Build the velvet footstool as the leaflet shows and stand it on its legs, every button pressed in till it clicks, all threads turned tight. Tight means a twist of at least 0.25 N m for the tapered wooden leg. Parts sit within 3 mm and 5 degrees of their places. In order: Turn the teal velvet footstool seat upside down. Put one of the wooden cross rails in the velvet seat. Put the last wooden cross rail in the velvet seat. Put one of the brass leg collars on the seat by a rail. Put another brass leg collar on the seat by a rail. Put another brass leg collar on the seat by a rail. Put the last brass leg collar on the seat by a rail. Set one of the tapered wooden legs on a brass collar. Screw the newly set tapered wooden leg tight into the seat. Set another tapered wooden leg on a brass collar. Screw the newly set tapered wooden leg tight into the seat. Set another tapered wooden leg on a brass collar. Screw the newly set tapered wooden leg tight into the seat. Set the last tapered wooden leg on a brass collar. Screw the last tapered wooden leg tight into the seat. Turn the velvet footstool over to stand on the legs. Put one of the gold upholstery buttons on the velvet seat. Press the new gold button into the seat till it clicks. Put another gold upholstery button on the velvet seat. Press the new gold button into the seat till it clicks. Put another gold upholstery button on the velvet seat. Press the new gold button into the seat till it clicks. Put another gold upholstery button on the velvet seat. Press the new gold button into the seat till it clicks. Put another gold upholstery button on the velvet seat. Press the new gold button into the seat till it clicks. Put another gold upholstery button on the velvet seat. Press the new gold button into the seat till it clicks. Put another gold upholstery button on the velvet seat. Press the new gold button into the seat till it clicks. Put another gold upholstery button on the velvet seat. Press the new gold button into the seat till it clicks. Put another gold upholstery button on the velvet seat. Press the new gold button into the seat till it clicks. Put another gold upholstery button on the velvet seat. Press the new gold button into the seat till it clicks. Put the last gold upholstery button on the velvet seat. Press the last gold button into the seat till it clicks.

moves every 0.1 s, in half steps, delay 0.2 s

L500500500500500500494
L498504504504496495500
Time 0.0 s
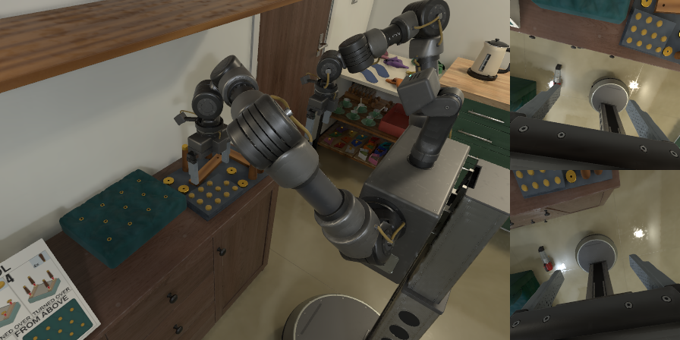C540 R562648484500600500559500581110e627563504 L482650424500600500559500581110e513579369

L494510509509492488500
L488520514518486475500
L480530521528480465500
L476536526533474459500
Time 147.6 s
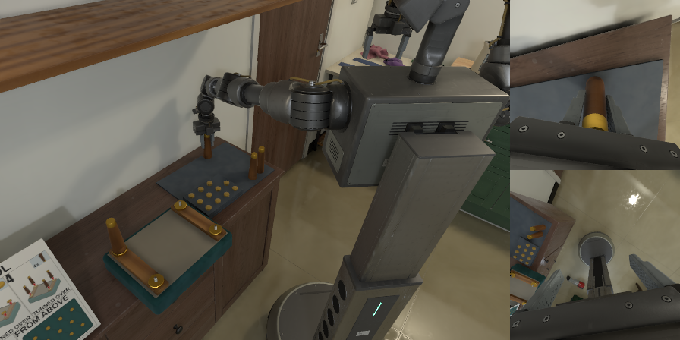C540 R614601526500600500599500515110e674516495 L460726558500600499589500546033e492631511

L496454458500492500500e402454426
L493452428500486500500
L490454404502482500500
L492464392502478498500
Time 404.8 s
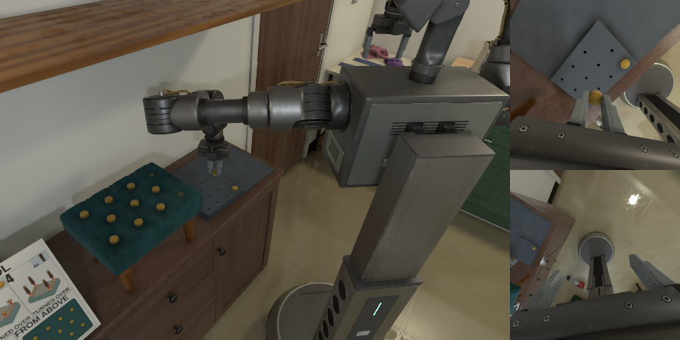C540 R613601526500600500599500515110e674516495 L475705488500600500599500485022e450614439

L437426443
L433428447
L426430452
L423438457
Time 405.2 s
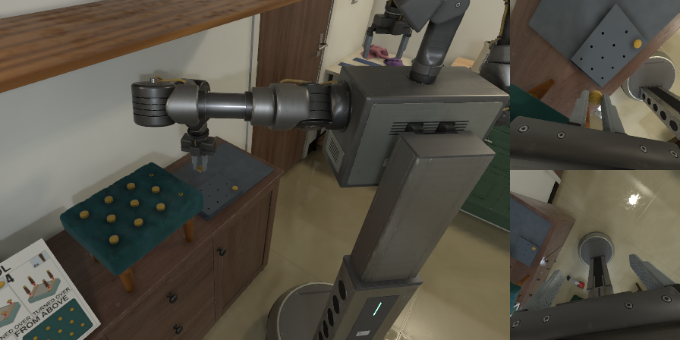C540 R614601526500600500599500515110e674516495 L464690475500600500599500484022e450598422

L413452462e517452463
L408472465e513464476
L402492468e505484493
L407504472
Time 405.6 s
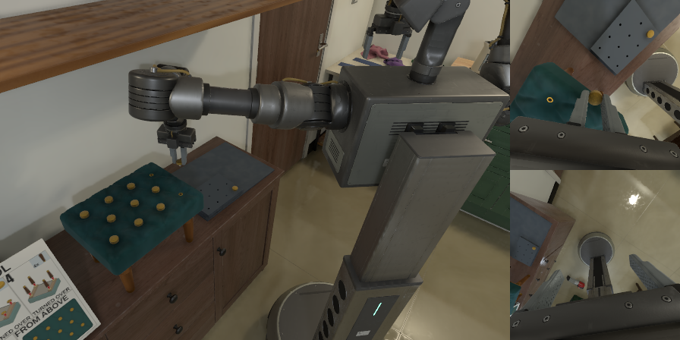C540 R614601526500600500599500515110e674516495 L448678466500600500599500484022e454586411

L430514480
L458518488
L483512496
hold
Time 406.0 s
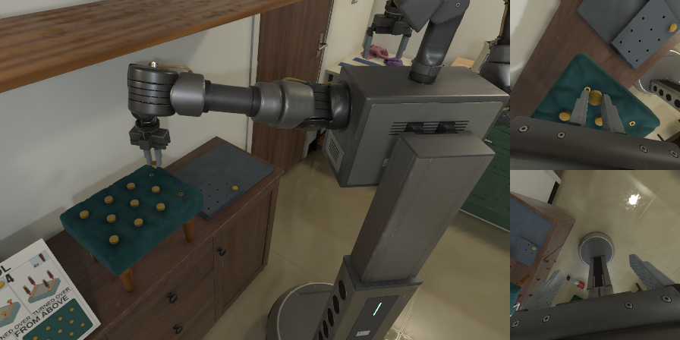C540 R613601526500600500599500515110e674516495 L430678461501600500599499484022e455584411

hold
hold
L500500500
L500502498
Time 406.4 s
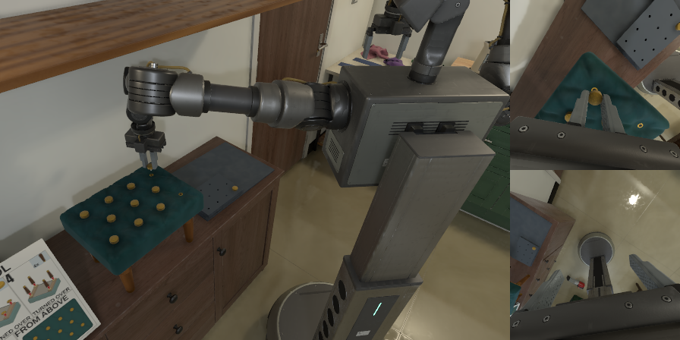C540 R614601526500600500599500515110e674516495 L428679460500600500599500484022e454585411

L499504496
L499504494
L499508496
L500510498
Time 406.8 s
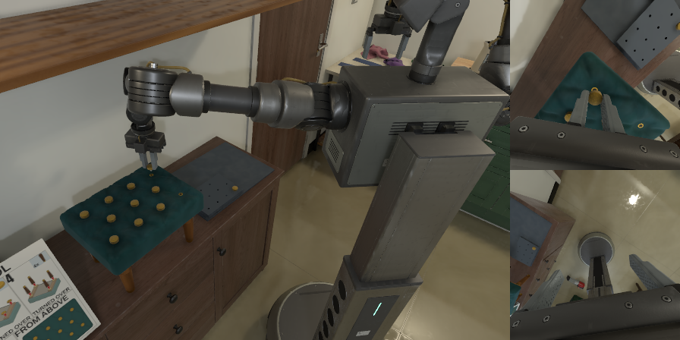C540 R613601526500600500599500515110e674516495 L427680460500600500599500484022e454585411

L500512500
L500510500
L502512500
L502512500
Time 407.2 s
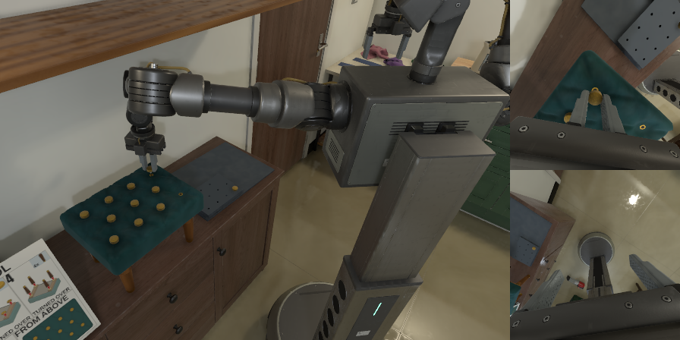C540 R614601526500600500599500515110e674516495 L427681459500600500599500484022e454586411

L502510500
L500510500
L500510500
L500508500
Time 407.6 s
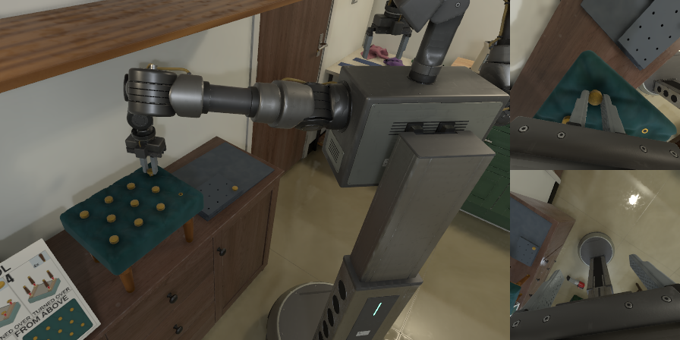C540 R614601526500600500599500515110e674516495 L427684459500600500599500484022e454586412

L500504500
hold
hold
hold
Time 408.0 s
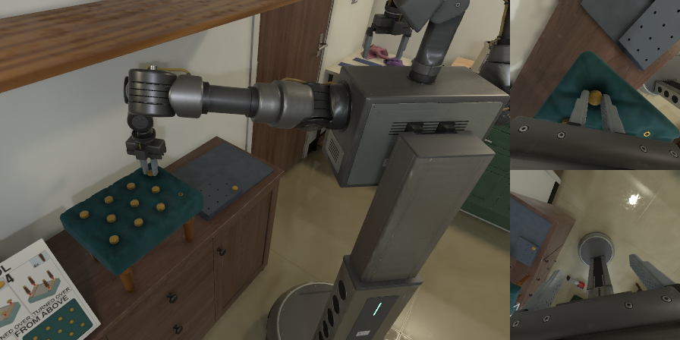C540 R613601526500600500599500515110e674516495 L427686459500600500599500484022e454587412

hold
L502500500500500500510
L502500500500500500507
hold
L500498500
L500494500
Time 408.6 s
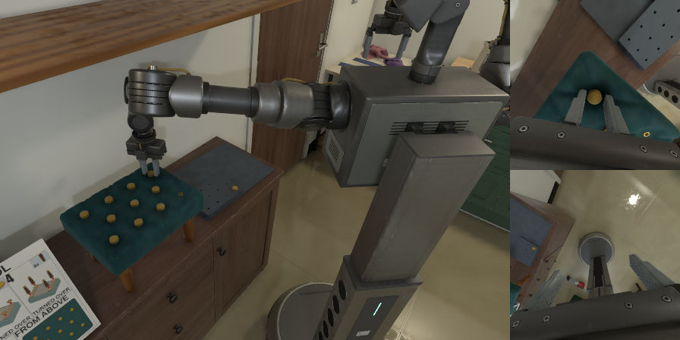C540 R613601526500600500599500515110e674516495 L427686459500600500599500484031e454587412

L500484500
L500482500
hold
hold
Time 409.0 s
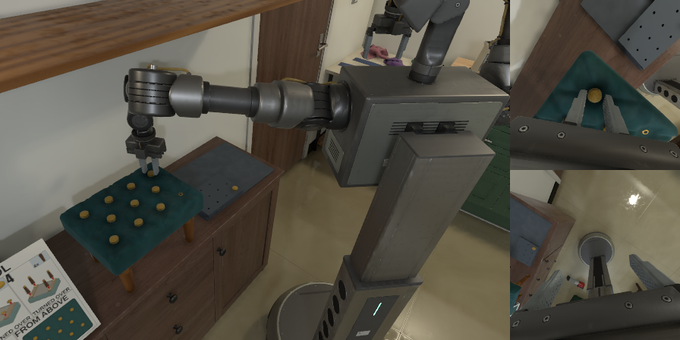C540 R613601526500600500599500515110e674516495 L427684459500600500599500484029e454587412

hold
L500500500500500500484
hold
hold
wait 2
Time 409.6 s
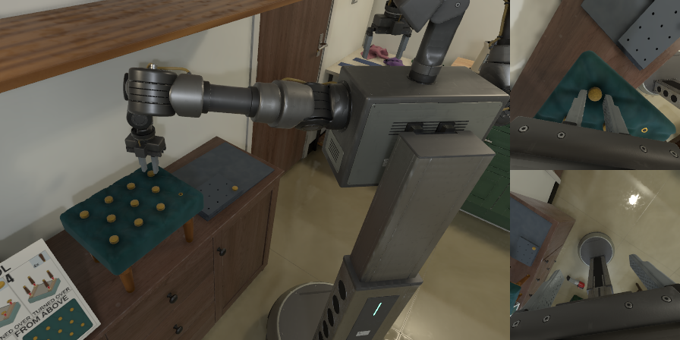C540 R613601526500600500599500515110e674516495 L427683459500600500599500484025e454586412

hold
L500502500
L500508500
L502514500
L502522500
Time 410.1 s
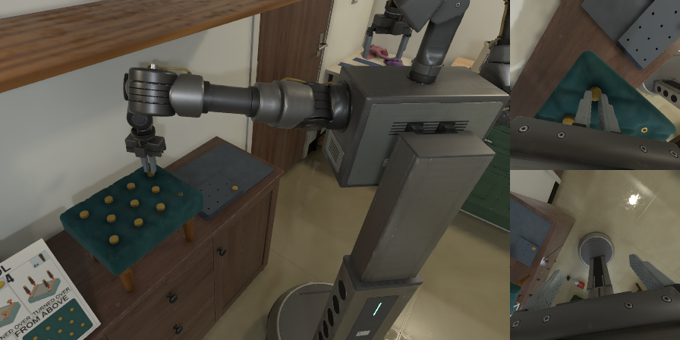C540 R614601526500600500599500515110e674516495 L427683459500600500599500484013e454586412

L502524500
L500530500
L500530500
hold
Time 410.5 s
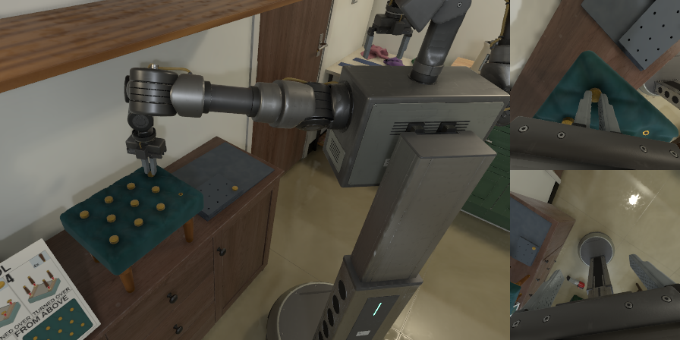C540 R614601526500600500599500515110e674515495 L427685459499600500599501485013e454587412

hold
L500512500
L500496502
L505482505
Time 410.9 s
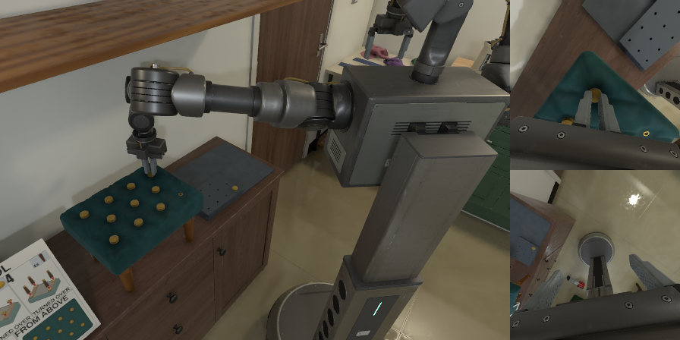C540 R615601526500600500599500515110e674516495 L427685459499600501599502485013e454587412

L516470510500500498524
L544468524
L573476540
L589498551
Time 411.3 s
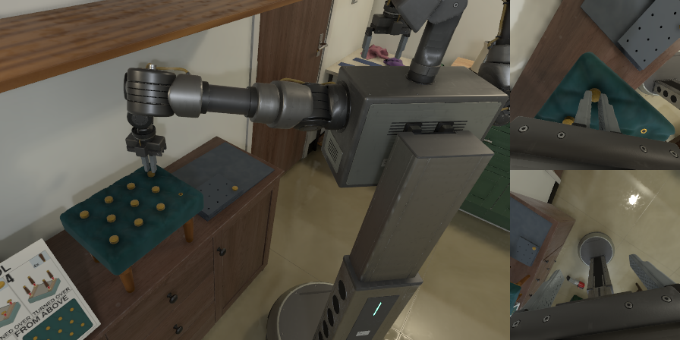C540 R613601526500600500599500515110e674516495 L428682460500600500599500484014e454586412

L590520557
L587546556
L580562551
L582572548
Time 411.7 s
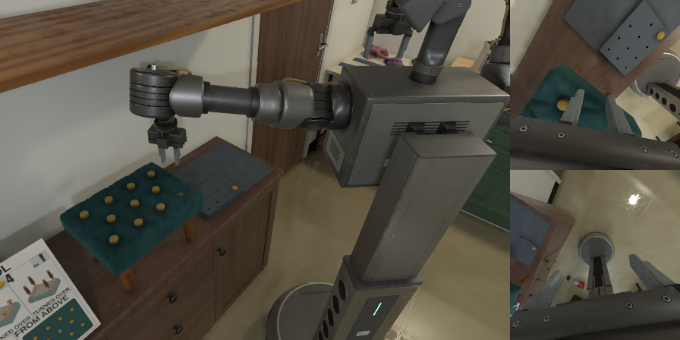C540 R614601526500600500599500515110e674516495 L445681470500600500599500484037e453588415

L580572547
L582574548
L578574549
L578576547
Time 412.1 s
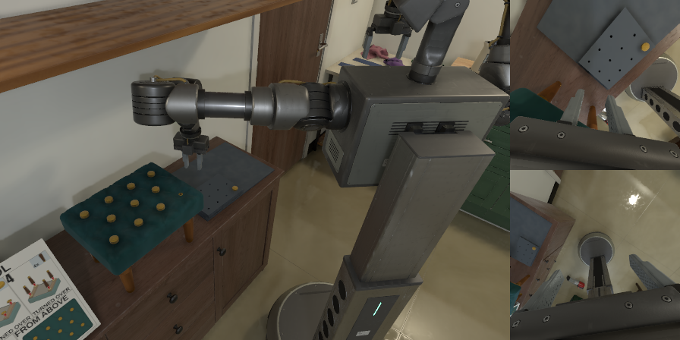C540 R613601526500600500599500515110e674516495 L461694480500600500599500484037e450601426

L576574545
L578574547e517580574
L580574547
L576574545
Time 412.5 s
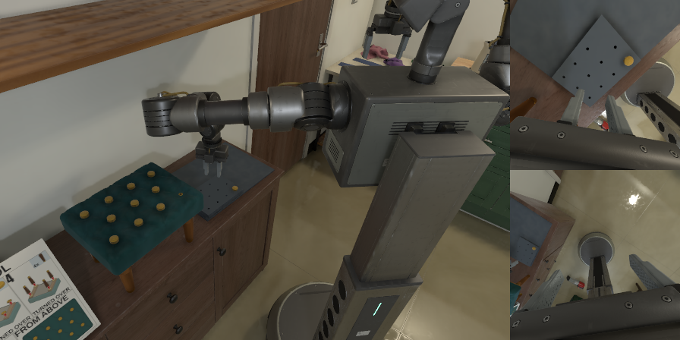C540 R613601526500600500599500515110e674516495 L477710490500600500599500484037e451619440

L569574540
L549562529
L527544518
L511524506
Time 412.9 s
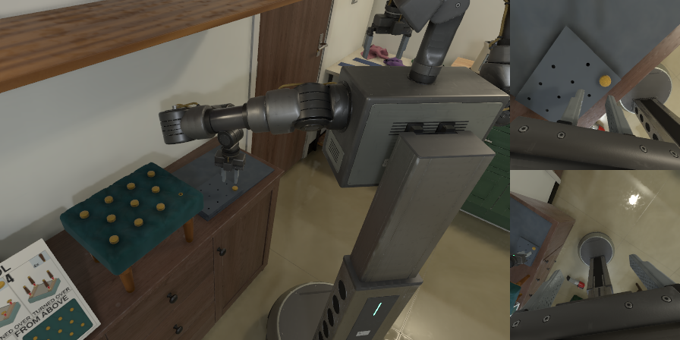C540 R614601526500600500599500515110e674516495 L492725499500600500599500484037e457635455

hold
hold
hold
hold
